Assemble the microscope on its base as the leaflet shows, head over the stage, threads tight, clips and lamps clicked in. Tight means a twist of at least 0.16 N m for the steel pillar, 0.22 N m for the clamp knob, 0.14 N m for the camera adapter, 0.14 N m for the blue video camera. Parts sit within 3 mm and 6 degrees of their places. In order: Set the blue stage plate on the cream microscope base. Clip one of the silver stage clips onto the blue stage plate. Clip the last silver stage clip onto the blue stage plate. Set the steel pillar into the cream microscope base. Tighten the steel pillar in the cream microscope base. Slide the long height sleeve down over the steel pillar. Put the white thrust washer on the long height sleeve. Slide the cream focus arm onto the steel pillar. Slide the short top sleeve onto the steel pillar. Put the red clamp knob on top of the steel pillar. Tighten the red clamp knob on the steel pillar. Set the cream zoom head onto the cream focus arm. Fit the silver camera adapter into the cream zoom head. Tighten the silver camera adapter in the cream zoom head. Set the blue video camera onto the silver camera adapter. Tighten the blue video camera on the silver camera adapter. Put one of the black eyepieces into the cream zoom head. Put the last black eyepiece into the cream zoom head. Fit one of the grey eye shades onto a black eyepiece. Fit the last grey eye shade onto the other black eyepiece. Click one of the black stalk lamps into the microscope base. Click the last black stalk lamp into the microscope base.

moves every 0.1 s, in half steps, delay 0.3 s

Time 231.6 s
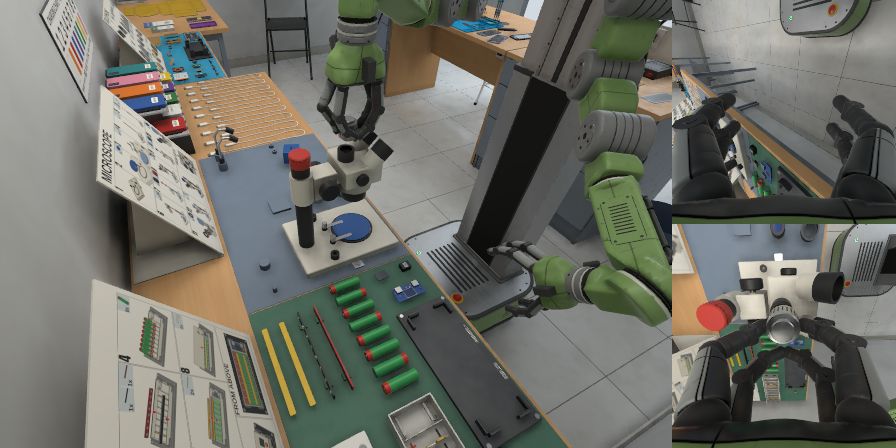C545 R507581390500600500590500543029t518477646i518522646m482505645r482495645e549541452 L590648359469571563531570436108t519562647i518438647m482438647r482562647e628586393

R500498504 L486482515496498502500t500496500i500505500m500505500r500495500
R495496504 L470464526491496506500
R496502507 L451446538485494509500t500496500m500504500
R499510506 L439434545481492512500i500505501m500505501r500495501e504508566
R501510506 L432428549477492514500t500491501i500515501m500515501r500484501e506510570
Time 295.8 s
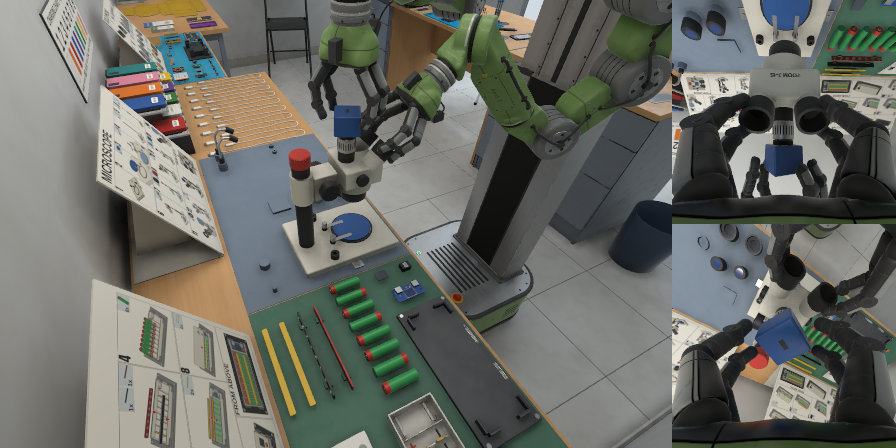C545 R505575394500600500591500458068t519458646i518542647m482542647r482458647e549532455 L519593401431564467542500409075t519546646i518455646m482456646r482545646e621603428

R501500503500384500500e497502498 Li510539492m510538490r510461491
R501498503499382502500e498502499 Li510539491m510538490r510461491
R502498504500384500500e498502499 Li511539491m510538490r510461491
R502498504500384500500e498500499 Li511539492m510538490r510461491
R501498503498398499500t500504500i500496500m500496500r500504500e497500501 Li511539492m510538490r510461491
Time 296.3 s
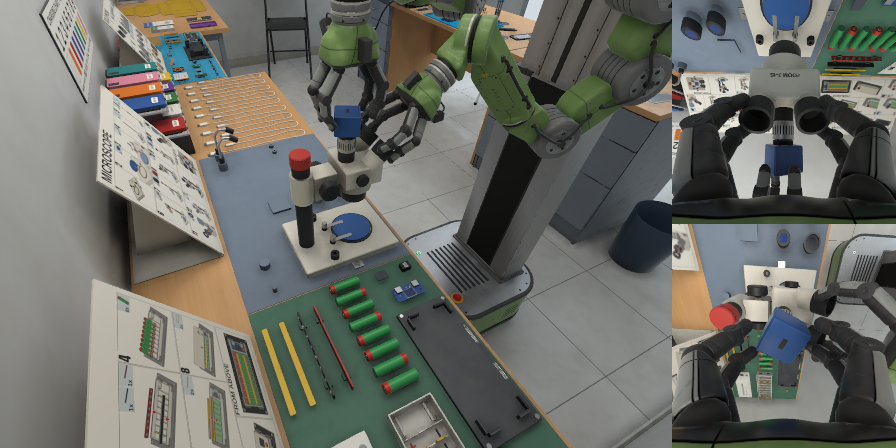C545 R505575394500600500580500560068t519458646i518542647m482542647r482458647e548532455 L519593401431564467542500409075t519546646i518455646m482456646r482545646e621603428

R502500504500440500500t500505500i500495500m500495500r500505500 Li511539492m510538490r510461491
Rt500505500i500495500m500495500r500505500 Li511539491m510538490r510461491
Rt500505500i500495500m500495500r500505500 Li511539491m510538490r510461491
Rt500505500i500495500m500495500r500505500 Li511539492m510538490r510461491
Rt500505500i500495500m500495500r500505500 Li511539492m510538490r510461491
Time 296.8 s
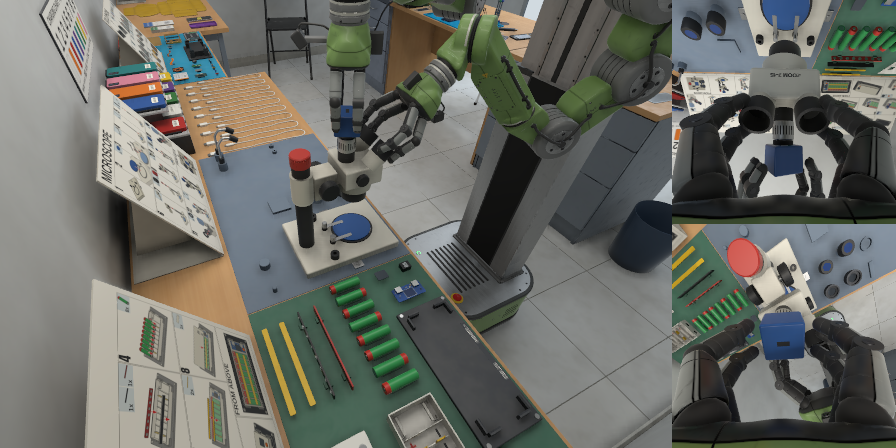C545 R505575394501600500503500600062t519461646i518539647m482540647r482461647e548532455 L519593401431564467542500409075t519546646i518455646m482456646r482545646e621603428

Rt500505500i500495500m500495500r500505500 Li511539492m510538490r510461491
Rt500505500i500495500m500495500r500505500 Li511539491m510538490r510461491
Rt500499500i500495500m500495500r500505500 Li511539491m510538490r510461491
Rt500499500i500499500m500495500r500500499 Li511539492m510538490r510461491
Rt500507499i500491498m500491498r500510498 Li511539492m510538490r510461491
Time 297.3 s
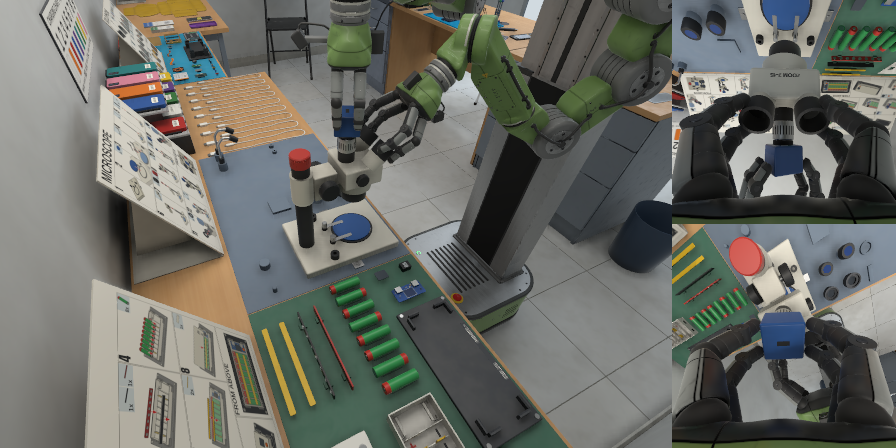C545 R505575394500600500502500600048t519468646i518532647m482533647r482468647e548532455 L519593401431564467542500409075t519546646i518455646m482456646r482545646e621603428

Rt500517496i500478493m500478493r500523493 Li511539492m510538490r510461491
Rt500525492i500467487m500467487r500534487 Li511539491m510538490r511461491
Rm500467487r500534487 Li511539491m510538490r511461491
R502498504498514499500 Li511539492m510538490r511461491
R502498504500556500500 Li511539492m510538490r511461491
R502498504500596500500 Li511539492m510538490r511461491
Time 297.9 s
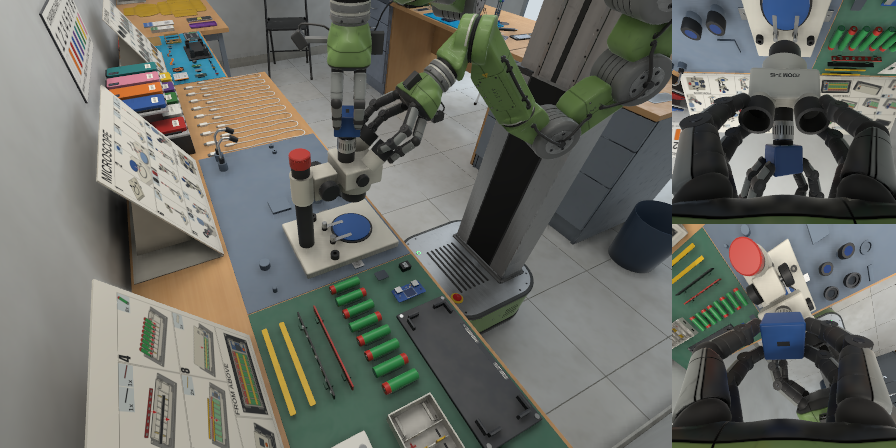C545 R505575394500600500502500600042t519470646i518528646m482529646r482471646e548532455 L519593401431564467542500409075t519546646i518455646m482456646r482545646e621603428

R502498504500616500500 Li511539491m510538490r511461491
R502498504500618500500e495510497 Li511539492m510538490r511461491
R502500504500618500500e498498499 Li511539492m510538490r511461491
R502500504500618500500e500496500 Li511539492m510538490r511461491
R501500506500618500500e498498499 Li511539492m510538490r511461491
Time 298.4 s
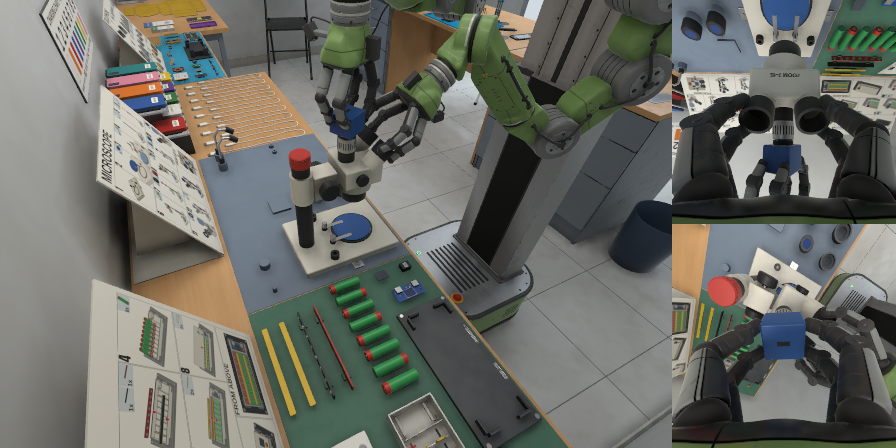C545 R505575394500600500567500575042t518471646i518528646m482529646r482471646e548536454 L519593401431564468542500409075t519546646i518455646m482456646r482545646e621603428

R502500504500618500500e500496500 Li511539491m510538490r511461491e498502499
R502500504500618500500e497500498 Li511539492m510538490r511461491
R502500504500618500500e497502498 Li511539492m510538490r511461491
R501500506500618500500e497500498 Li511539492m510538490r511461491
R504500505500618500500e497498498 Li511539491m510538490r511461491
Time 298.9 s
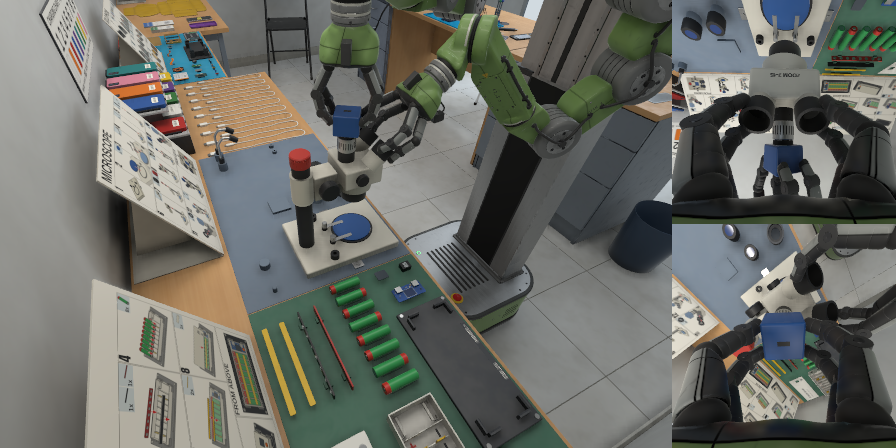C545 R505575394500600500597500476042t518471646i518528646m482529646r482471646e548536454 L519593401431564468542500409075t519546646i518455646m482456646r482545646e621602428

R504500505500618500500e497498498 Li511539491m510538490r511461491
R504500505500618500500e497498498 Li511539492m510538490r511461491
R504500505500618500500e496498500 Li511539492m510538490r511461491
R504500505500618500500e496500500 Li511539492m510538490r511461491
R504498505498618499500e494500499 Li511539492m510538490r511461491
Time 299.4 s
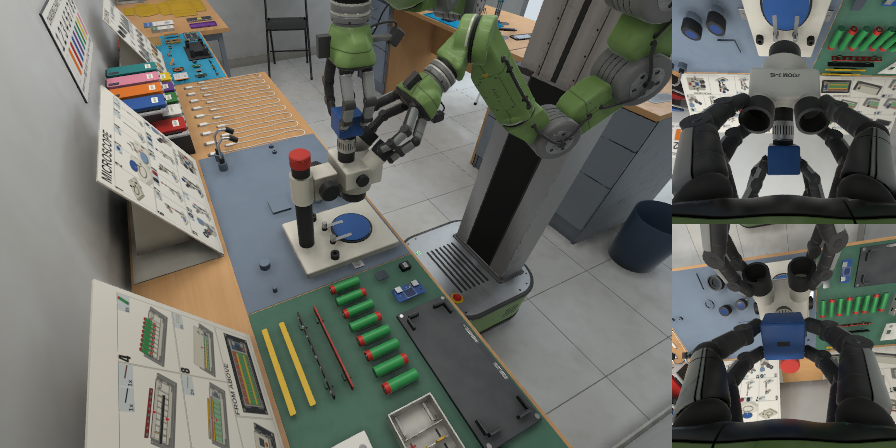C545 R504576394500600500524500403042t518471646i518528646m482529646r482471646e548536454 L519593401431564468542500409075t519546646i518455646m482456646r482545646e621603428

R504498505499618497500e494500499 Li511539492m510538490r511461491
R504500505501618498500e495500497 Li511539492m510538490r511461491
R505498503500618500500t500515495i500478493m500477493r500522493 Li511539491m510538489r511461490
R505498503500618500500t500504499i500495499m500494499r500505499 Li511539491m510538489r511461490
R505498503500604500500t500499500i500501500m500501500r500499500 Li511539492m510538490r511461491
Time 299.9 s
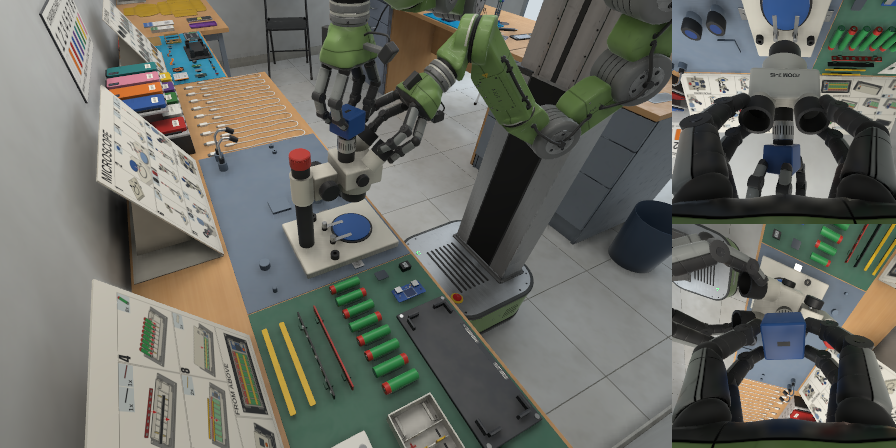C545 R504576394500600500426500433042t518471646i518528646m482529646r482471646e548536454 L519593401431564468542500409075t519546646i518455646m482456646r482545646e621603428

R502500504500560500500t500499500i500501500m500501500r500499500 Li511539491m510538490r511461491
R502500504t500498500i500501500m500501500r500498500 Li511539491m510538490r511461491
Rt500498500i500502500m500501500r500498500 Li511539491m511538490r511461491
Rt500493500i500507500m500507500r500493500 Li511539491m511538490r511461491
Rt500490500i500511500m500512500r500490500 Li511539491m511538490r511461491
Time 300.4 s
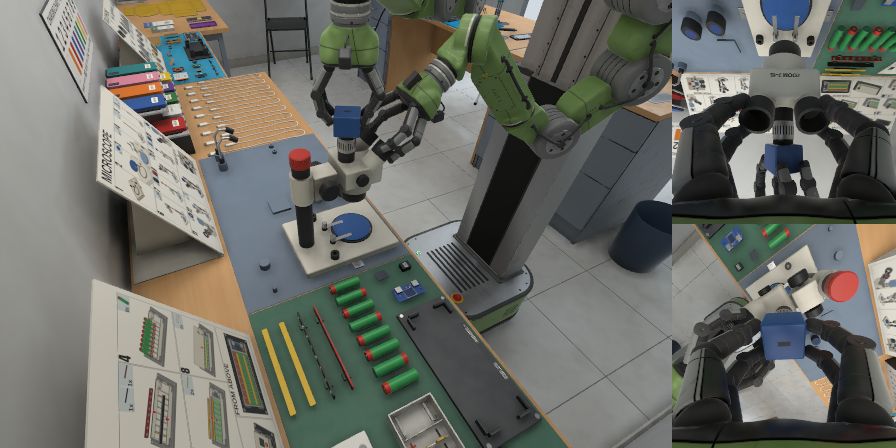C545 R504576394500600500400500508046t518468646i518531646m482531646r482469646e547540453 L519593401431564467542500409075t519546646i518455646m482456646r482545646e621603428

R502498504498500499500t500492500m500509500 Li511539491m511538490r511461491
Ri500505500 Li511539491m511538490r511461491
R502498504500500500500 Li511539491m511538490r511461491
R502498504500482500500e501488503 Li511539491m511538490r511461491e500502500
R502498504500438500500 Li511539491m511538490r511461491
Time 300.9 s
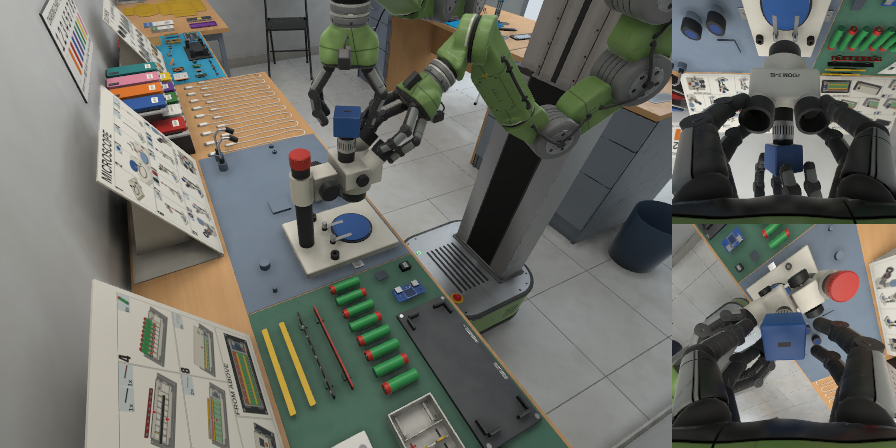C545 R505576394500600500400500508066t518458646i518541646m482542647r482460646e547540453 L519593401431564467542500409075t519546646i518455646m482456646r482545646e621603428

R502496504500402500500 Li511539491m511538490r511461491
R502498504500386500500 Li511539491m511538490r511461491
R502496504500384500500 Li511539491m511538490r511461491
R502498504500384500500 Li511539491m511538490r511461491
R502498504499384502500 Li511539491m511538490r511461491
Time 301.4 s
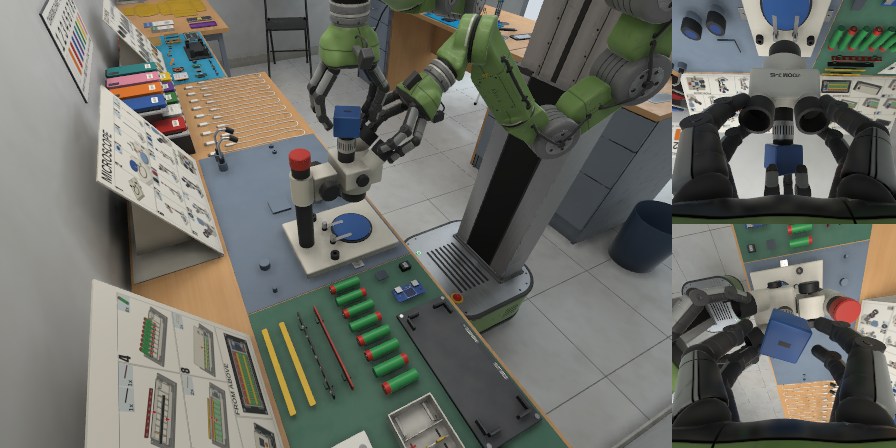C545 R505575394501600500409501459067t518458646i518541646m482542647r482459646e547537454 L519593401431564467542500409075t519546646i518455646m482456646r482545646e621603428

R502498504500384500500e501494503 Li511539491m511538490r511461491
R502498504500384500500 Li511539491m511538490r511461491
R501496503500384500500e498498499 Li511539491m511538490r511461491
R502498504500384500500e498502499 Li511539491m511538490r511461491e501496498
R502498504500384500500e498504499 Li511539491m511538490r511461491
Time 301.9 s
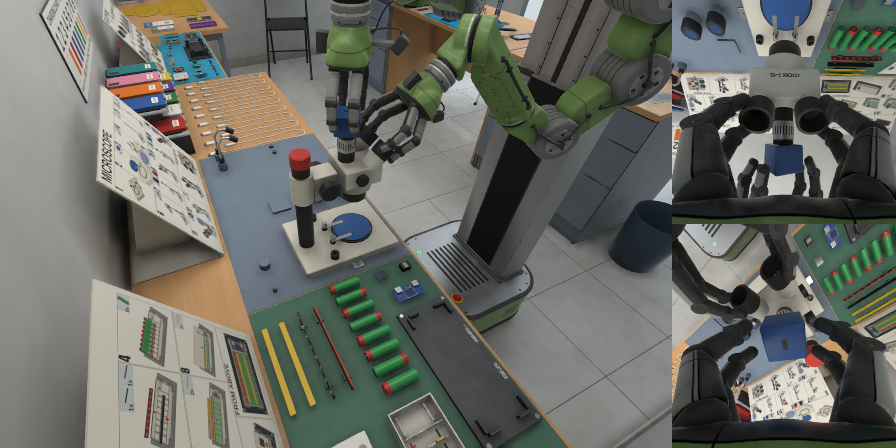C545 R505575394500600501493501400067t518458646i518541646m482542647r482459646e548532455 L519593401431564467542500409075t519546646i518455646m482456646r482545646e621603428

R502498504500384500500e498502499 Li511539491m511538490r511461491
R502500504500382500500e498504499 Li511539491m511538490r511461491
R502498504500384500500e498502499 Li511539491m511538490r511461491
R502498504500384500500e498502499 Li511539491m511538490r511461491
R502498504500384500500 Li511539491m511538490r511461491
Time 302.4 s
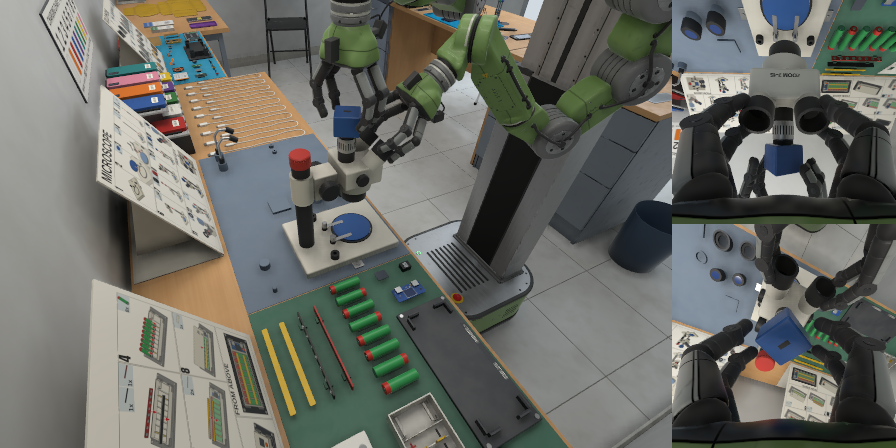C545 R505575394500600500584500446067t518458646i518541646m482542647r482459646e548532455 L519593401431564467542500409075t519546646i518455646m482456646r482545646e621603428

R502498504499384502500e499494502 Li511539491m511538490r511461491
R502498504499384502500e498502499 Li511539491m511538490r511461491e500498500
R503500502500384500500e497506498 Li511539491m511538490r511461491
R502498501500382500500e497502498 Li511539491m511538490r511461491
R502500504500382500500e497502498 Li511539491m511538490r511461491
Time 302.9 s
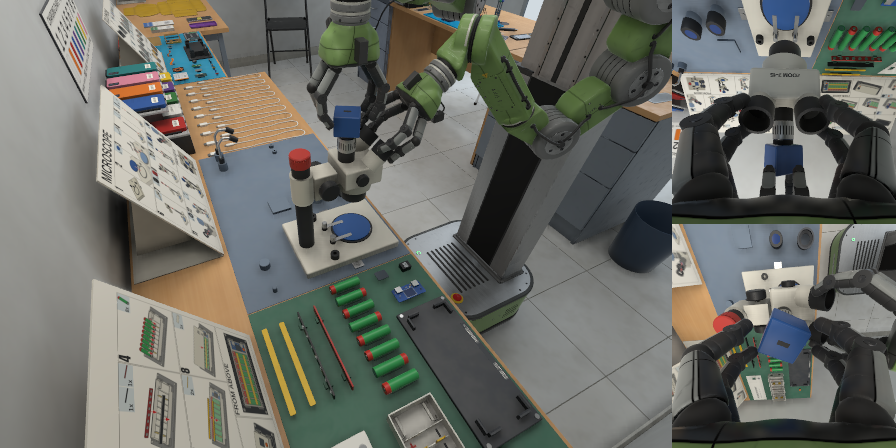C545 R505575394500600500588500547067t518458646i518541646m482542647r482459646e549532455 L519593401431564467542500409075t519546646i518455646m482456646r482545646e621603428

R502496504500402500500t500505500i500495500m500495500r500505500 Li511539491m511538490r511461491
R502498504500446500500 Li511539491m511538490r511461491
Rt500505500i500495500m500495500r500505500 Li511539491m511538490r511461491
Rt500505500i500495500m500495500r500505500 Li511539491m511538490r511461491
Rt500505500i500495500m500495500r500505500 Li511539491m511538490r511461491
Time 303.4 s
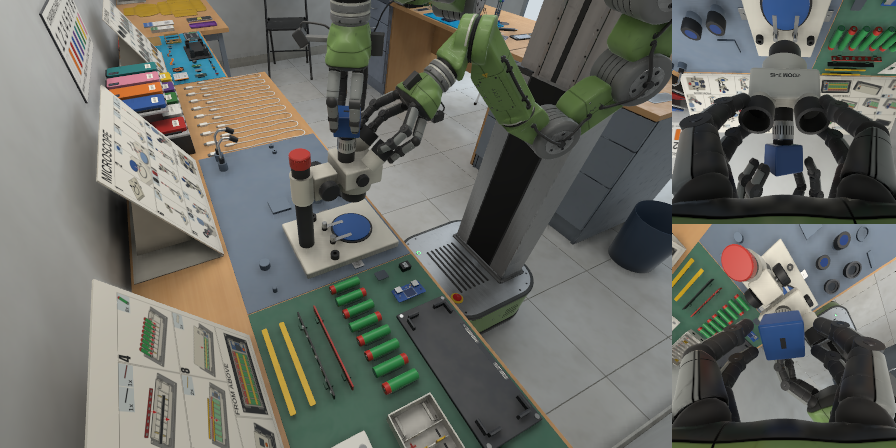C545 R505575394500600500511500599063t518460646i518539646m482540647r482461646e549532455 L519593401431564467542500409075t519546646i518455646m482456646r482545646e621603428

Rt500505500i500495500m500495500r500505500 Li511539491m511538490r511461491
Rt500505500i500495500m500495500r500505500 Li511539491m511538490r511461491
Rt500505500i500495500m500495500r500504500 Li511539491m511538490r511461491
Rt500499500i500495500m500495500r500505500 Li511539491m511538490r511461491
Rt500502500i500497500m500497500r500503500 Li511539491m511538490r511461491
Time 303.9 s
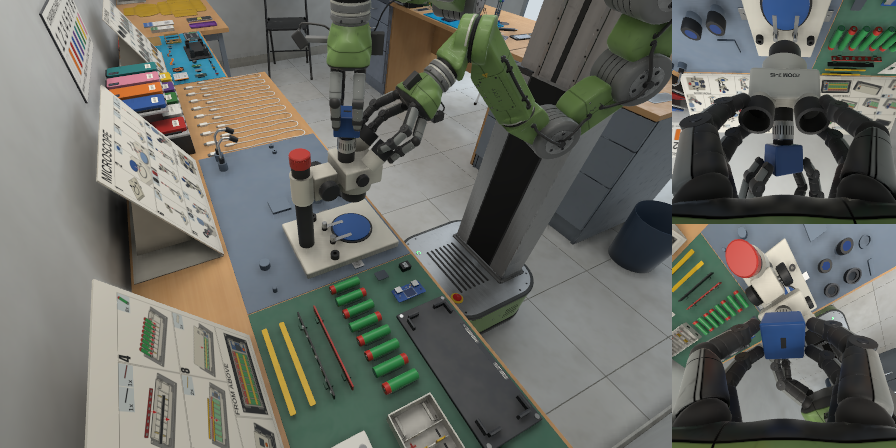C545 R505575394500600500508500600048t518468646i518532646m482533647r482468646e549531455 L519593401431564467542500409075t519546646i518455646m482456646r482545646e621603428

Rt500512497i500485496m500484496r500515496 Li511539491m511538490r511461491
Rt500522494i500473491m500472491r500528491 Li511539491m511538490r511461491
R501498503500518500500t500525491i500468487m500467487r500533487 Li511539491m511538490r511461491
R501498503500560500500t500524492 Li511539491m511538490r511461491
R501498506499598502500 Li511539491m511538490r511461491
R501498506499614502500r500531488 Li511539491m511538490r511461491
R502498504500616500500i500468488e495514497 Li511539491m511538490r511461490
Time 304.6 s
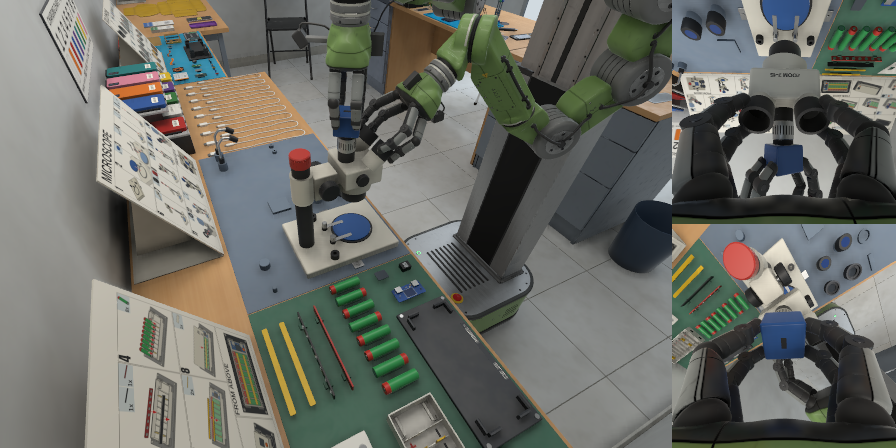C545 R505575394500600500519500598042t518471646i518529646m482529646r482471646e548531455 L519593401431564467542500409075t519546646i518455646m482456646r482545646e621603428

R502500504500616500500e495502497 Li511539491m511538490r511461490
R502500504500616500500e496500500 Li511539491m511538490r511461491
R501500506500616500500e496500500 Li511539491m511538490r511461491
R501500506500616500500e496500500 Li511539491m511538490r511461491
R504500505500616500500e498498499 Li511539491m511538490r511461490
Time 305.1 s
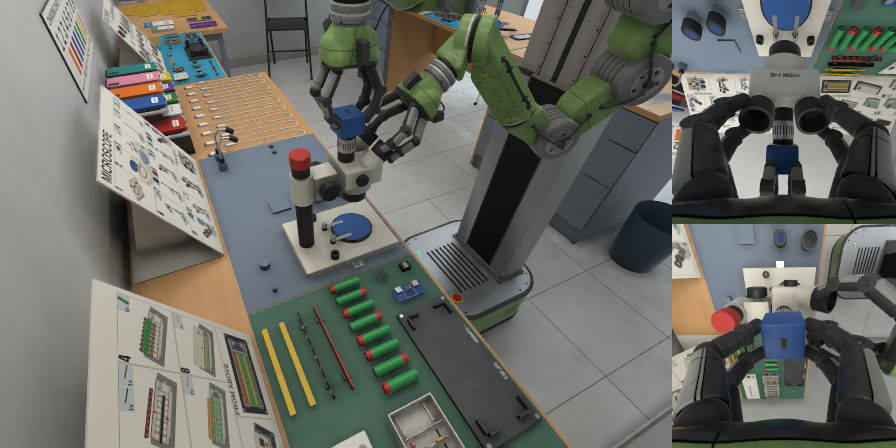C545 R505576394500600500594500534042t518471646i518528646m482529646r482471646e548536454 L519593401431564468542500409075t519546646i518455646m482456646r482545646e621603428

R504500505500616500500e498496499 Li511539491m511538490r511461490
R504500505500614500500e497500498 Li511539491m511538490r511461490
R504500505500614500500e497502498 Li511539491m511538490r511461491
R504500505500616500500e497500498 Li511539491m511538490r511461491
R504500505501616498500e498496499 Li511539491m511538490r511461490
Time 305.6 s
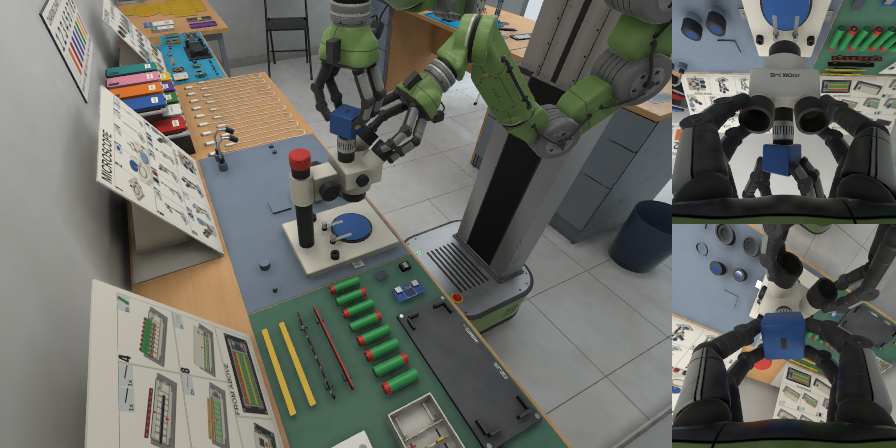C545 R504576394499600500575500434042t518471646i518528646m482529646r482471646e548536454 L519593401431564468542500409075t519546646i518455646m482456646r482545646e621603428

R504500505499616497500e497498498 Li511539491m511538490r511461490
R505500503500616500500e498498499 Li511539491m511538490r511461490
R505500503500616500500e497498498 Li511539491m511538490r511461491
R505500503500606500500e497500498 Li511539491m511538490r511461491
R505500503500584500500e496500500 Li511539491m511538490r511461491
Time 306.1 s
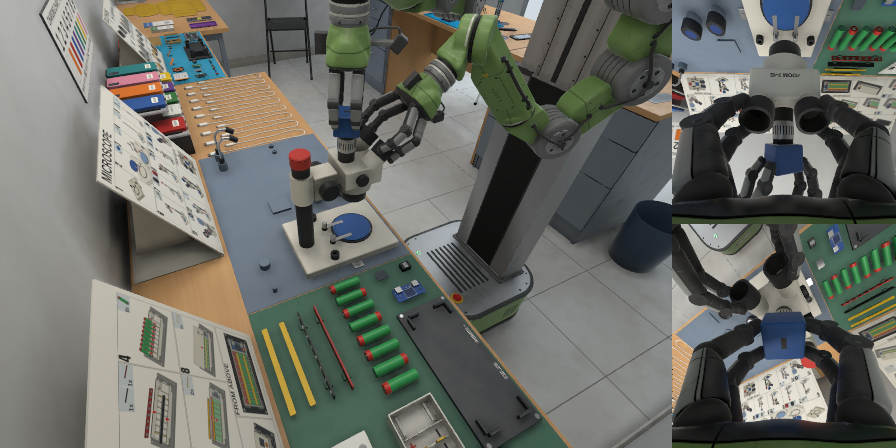C545 R504576394500600500479500402042t518471646i518528646m482529646r482471646e548536454 L519593401431564468542500409075t519546646i518455646m482456646r482545646e621603428

R505500503501566498500 Li511539491m511538490r511461490
R505500503499558497500 Li511539491m511538490r511461490
R505500503498548499500 Li511539491m511538490r511461490
R505500503500526500500 Li511539491m511538490r511461490
Li511539491m511538490r511461491
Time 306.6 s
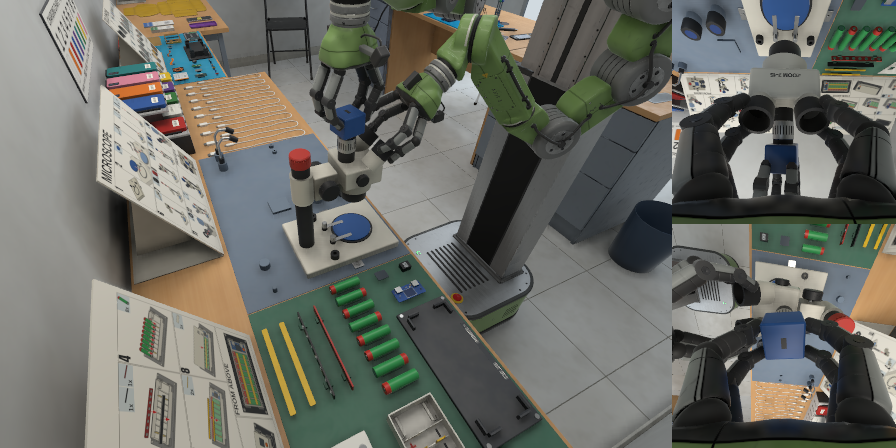C545 R504576394500600501415500447042t518471646i518528646m482529646r482472646e548536454 L519593401431564468542500409075t519546646i518455646m482457646r482545646e621603428

Li511539491m511538490r511461490
Li511539491m511538490r511461490
R502498504498506499500 Li511539491m511538490r511461490
R502498504498514499500 Li511539491m511538490r511461490
R503500502501518498500 Li511539491m511538490r511461490
Li511539491m511538490r511461490
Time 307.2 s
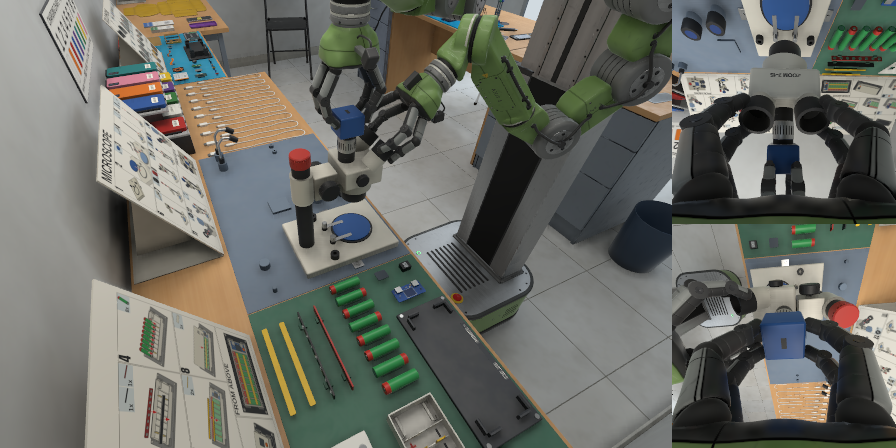C545 R504576394500600500408500462042t518471646i518528646m482529646r482472646e548538454 L519593401431564468542500409075t519546646i518455646m482457646r482545646e621603428

R505500503500508500500 Li511538491m511537490r511460490
Li511538491m511537490r511460490
Li511538491m511537490r511460490
Rt501515496i500481494m500479494r500518495 Li511538491m511537490r511460490
Rt500503500i500497500m500496500r500503500 Li511538491m511537490r511460490
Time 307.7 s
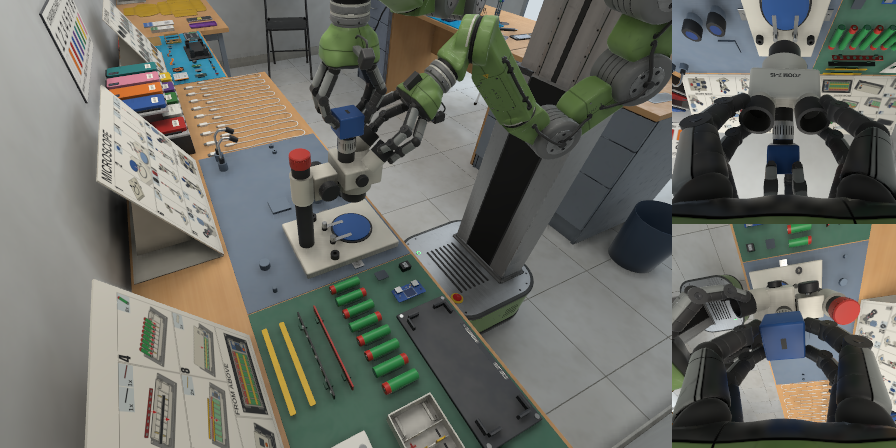C545 R504576394500600500405500468042t517470646i518528646m482530646r482473646e547538454 L520593401430564468541499409075t519546646i518455646m482457646r482546646e621603428

Rt500499500i500501500m500501500r500499500 Li511538491m511537490r511460490
Rt500499500i500501500m500501500r500499500 Li511538491m511537490r511460490
R502500504t500498500i500501500m500501500r500498500 Li511538491m511537490r511460490
Rt500498500i500502500m500501500r500497500 Li511538491m511537490r511460490
Rt501493500i500509500m500506500r500491500 Li511538491m511537490r511460490
Rt501490500i500512500m500510500r500489500 Li511538491m511537490r511461490
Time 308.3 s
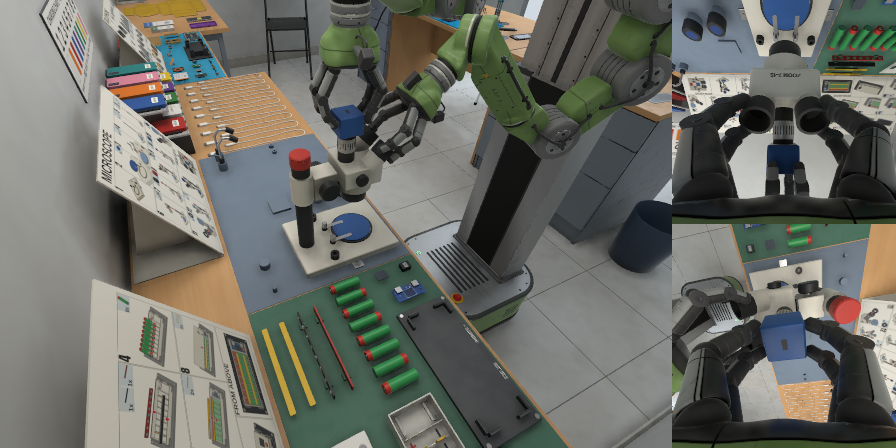C545 R505576394500600500405500470046t517467647i518530646m482534647r482471646e547538454 L519593401431564468542500409075t519546646i518455646m482457646r482546646e621603428

Rt501493500m500508500r500491500 Li511538491m511537490r511461490
Ri500505500m500503500r500494500 Li511538491m511537490r511460490
Li511538491m511537490r511460490
Li511538491m511537490r511461490
R502492504 Li511538491m511537490r511461490
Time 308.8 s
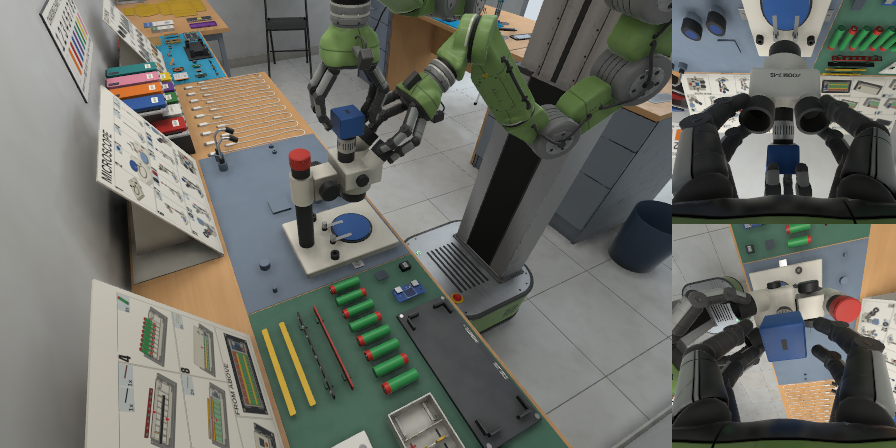C545 R505576394500600500404500471067t518458647i518541646m482543647r482460646e547538454 L519593401431564468542500409075t519546646i518455646m482457646r482546646e621603428

R502478504 Li511538491m511537490r511461490
R502466504 Li511538491m511537490r511461490
R502464504 Li511538491m511537490r511461490
R502472504 Li511538491m511537490r511461490
R502484504 Li511538491m511537490r511461490
R502492504 Li511538491m511537490r511461490
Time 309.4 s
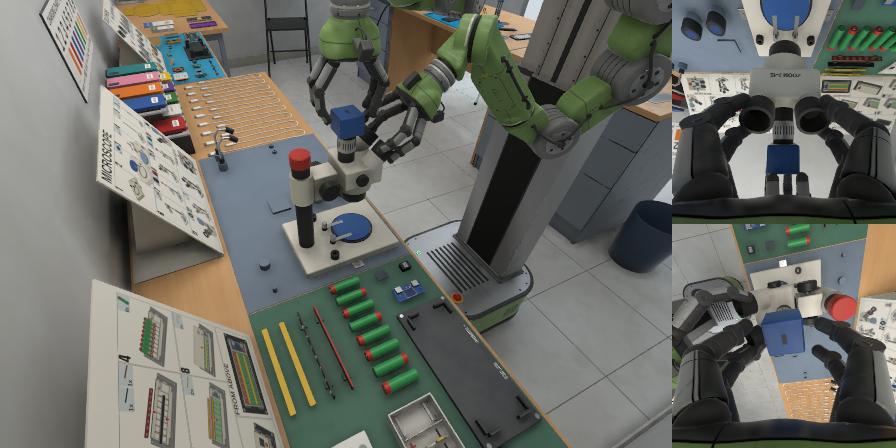C545 R505572394500600500404500471068t518458647i518542646m482542647r482458646e547535453 L519593401431564468542500409075t519546646i518455646m482457646r482546646e621603428

Li511538491m511537490r511461490
Li511538491m511537490r511461490
Li511538491m511537490r511461490
Li511538491m511537490r511461490
Li511538491m511537490r511461490
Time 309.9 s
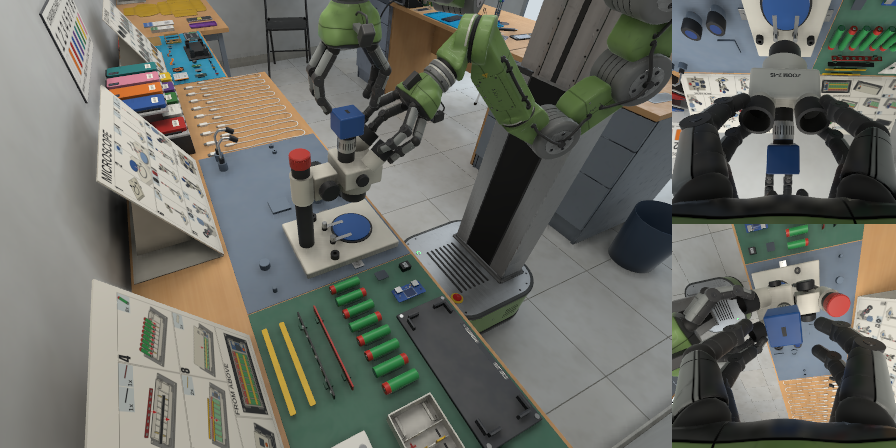C545 R504568394500600500404500471068t518458647i518542646m482542647r482458646e547531453 L519593401431564468542500409075t519546646i518455646m482457646r482546646e621603428

Li511538491m511537490r511461490
Li511538491m511537490r511461490
L501498503500496500500i511538491m511537490r511461490
L502498504500494500500i511538491m511537490r511461490
Li511538491m511537490r511461490
L501498503499498502500i511538491m511537490r511461490
L502498501499498502500i511538491m511537490r511461490
Li511538491m511537490r511461490
Li511538491m511537490r511461490
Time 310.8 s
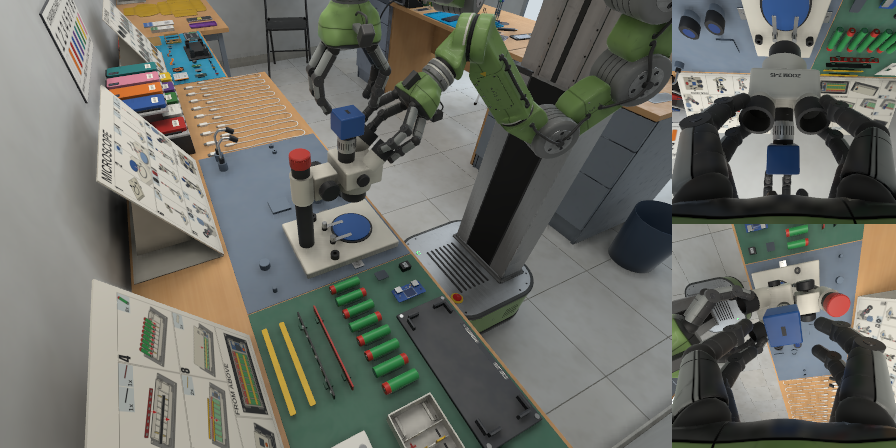C545 R504568394500600500404500471068t518458647i518542646m482542647r482458646e547531453 L519593401432565466544500410075t519546646i518455646m482457646r482546646e621602429

Li511538491m511537490r511461490
Li511538491m511537490r511461490
Li511538491m511537490r511461490
Li511538491m511537490r511461490
Li511538491m511537490r511461490
Li511538491m511537490r511461490
Li511538491m511537490r511461490
Li511538491m511537490r511461490
Lt498478498i509534494m509533493r509465493
Lt499491500i503514499m503514499r503485499
Lt500501500i500500501m500499500r500501500
L502498501t500501500i500499500
Lt500502500i500499500m500499500r500501500
Lt500502500i500499500m500499500r500501500
Lt500504500i500497500m500496500r500504500
Lt499509500i500491500m500488500r500510500
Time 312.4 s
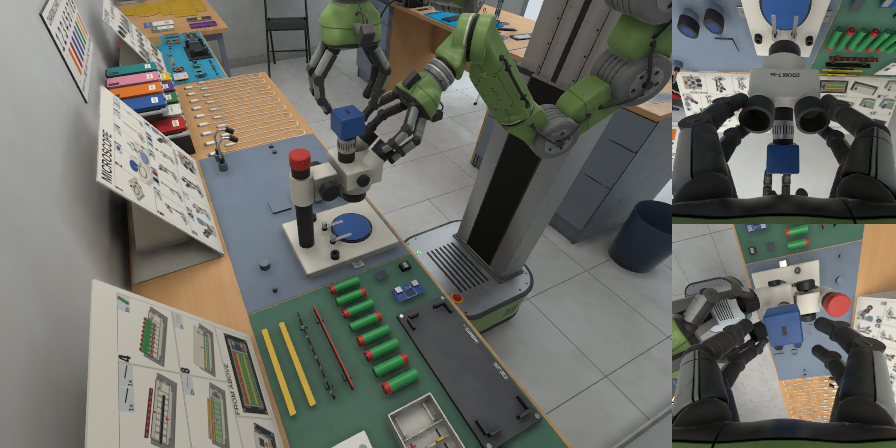C545 R505568394500600500404500471068t518458647i518542646m482542647r482458646e547531453 L519593401432564466545500411081t519549646i518452646m482454646r482548646e621603429

Li500489500m500487500r500510500
Lt499504500i500493500m500493500r500505500
Li500499500m500499500
hold
Rt500502500i500498500m500498500r500502500 L502498504
R502488513t500507500i500493500m500493500r500507500 L515486510
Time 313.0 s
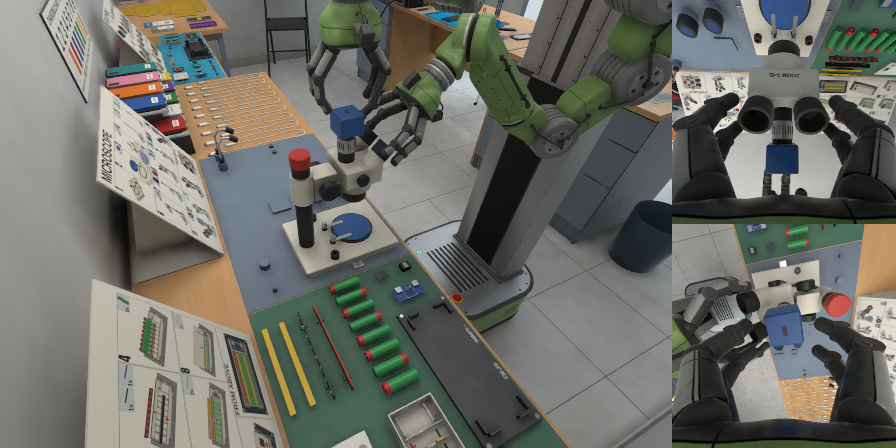C545 R505568394500600500404500471068t518458647i518542646m482542647r482458646e547531453 L519593401432564465545500411100t518557646i518441646m482442646r482558646e621603429

R497472524500498500500t500507500m500493500 L530472516t500497500i500502500m500503500r500498500
R478462538500476500500t500506499i500491499m500491499r500509499e490458524 L537466520t500492500i500508500m500508500r500492500e506498501
R458462549500446500500t500501500i500499500m500499500r500501500 L537466520501498498500t500488500i500513500m500513500r500487500
R444472552500424500500t500504500i500496500m500496500r500504500 L537478502508494495500i500513500m500513500r500487500
R442486548500410500500t500508499i500489499m500489499r500510499 L535492477516490493500t500495500i500512500m500512500r500488500
R446504544500404500500t500501500i500499500m500499500r500500501 L546502449522486490500t500497500i500505500m500505500r500495500
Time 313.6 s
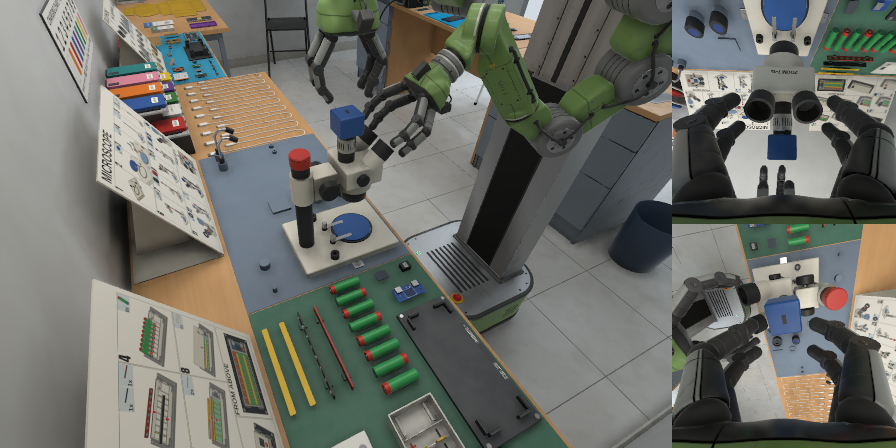C545 R503564398500600500407500464054t518465647i518535646m482535647r482465646e547527456 L524588403431564465545500411093t518554646i518445646m482445646r482555646e622602429

R450516542500402500500t500500501i500501500m500500501r500500501e470520519 L562508430526482488500t500495500i500505500m500504500r500495500
R459530540500402500500t500499501m500503501 L570512418527478486500t500498500i500501500m500501500r500499500
R465542537499402502500 L567516412529474483500t500497500i500511499m500511499r500489499
R475560536499402502500 L557520408533468481500t500499500i500501500m500501500r500499500
R481576535500402500500 L545524408535462477500t500496500i500504500m500504500r500496500
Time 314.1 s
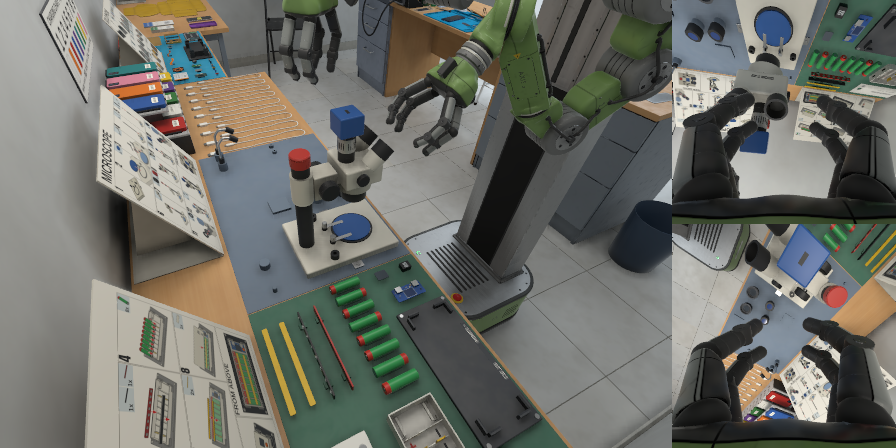C545 R488562410500600500461500408045t518469647i518530646m482530647r482469647e540521463 L536587395439573469554510416067t518543646i518460646m482460646r482540646e624599427

R488590530500408500500 L529528415536460476500t500497500i500497501m500497501r500504501
R497598524500416500500 L513528426536458473500t500498500
R506602520500428500500e505610510 L502530436532456471500
R511602516499438502500 L498530440528454470500r500501500
R516608512500446500500 L498530440523454470500m500499500
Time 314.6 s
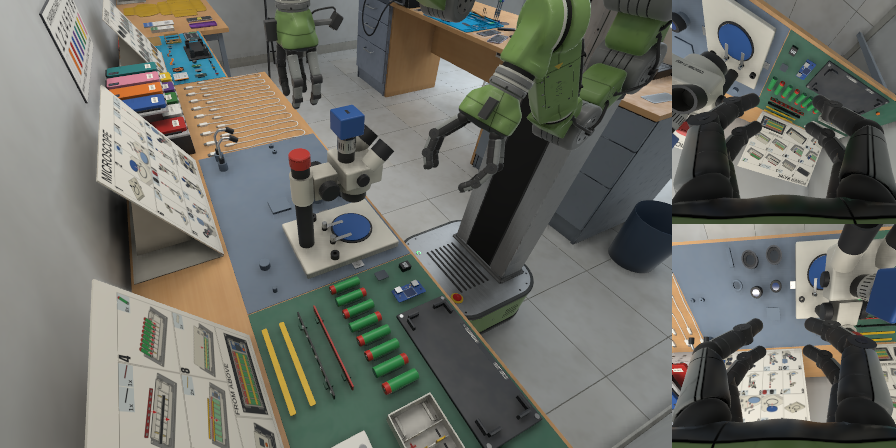C545 R481579419500600500547499412046t518469647i518531646m482531647r482469647e537532469 L550593372461590481578521441058t518538647i518465646m482465646r482535646e620590417

R515604510502454501500 L503528438519456469500
R516604508500462500500 L510524445513466475500
R515602507499468502500 L515516457507478485500
R511598505499478502500 L510508476503488492500
R508592505500490500500
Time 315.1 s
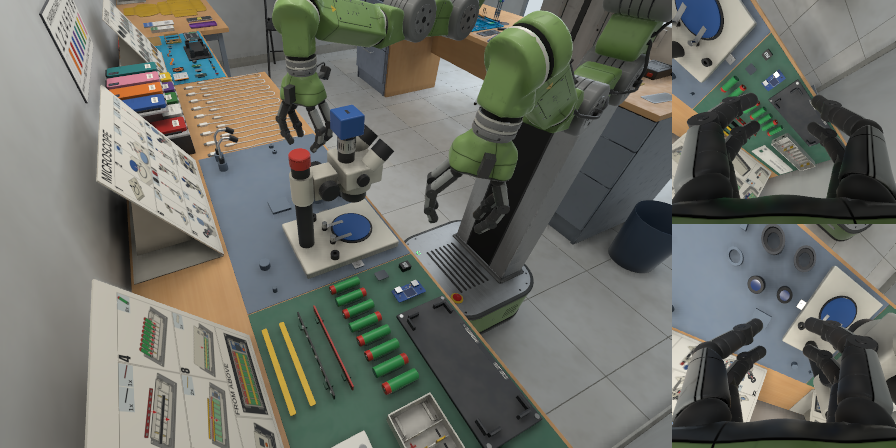C545 R483607422500600500587500451046t518469647i518531646m482531647r482469647e541556472 L551602355493600497598507482059t518538647i518463647m482462647r482538647e608573403

R505570503500496500500
R502548504
R501524503
R501510503
hold
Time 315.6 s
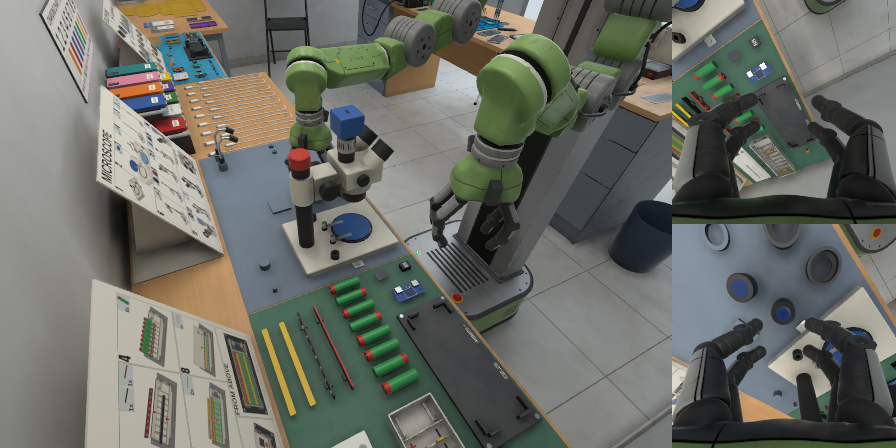C545 R485632422501600501594500467046t518469647i518531646m482531647r482469647e543569474 L553604348501600500600499493059t518538647i518463647m482462647r482538647e605569398

hold
hold
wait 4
R502514504497500501500
R502530504497502501500
R504536505
